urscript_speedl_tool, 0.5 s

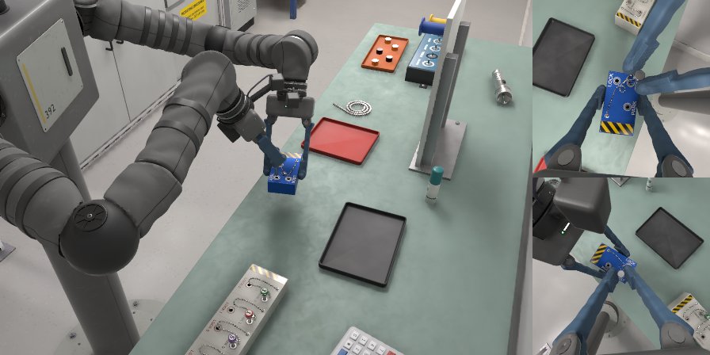R 0 626 802, 44 87 24, 48 -1 -87, 12. L 23 689 832, -10 87 -49, -98 0 19, 59. Camera 792, -2 65 76, 100 3 0

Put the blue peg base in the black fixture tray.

speedl(in_tool([-0.013, -0.002, 0.021, 0.00, 0.00, 0.00]), a=5) # right
rq_move(254) # right
speedl(in_tool([0.000, 0.000, 0.000, 0.00, 0.00, 0.00]), a=5) # left
rq_move(153) # left
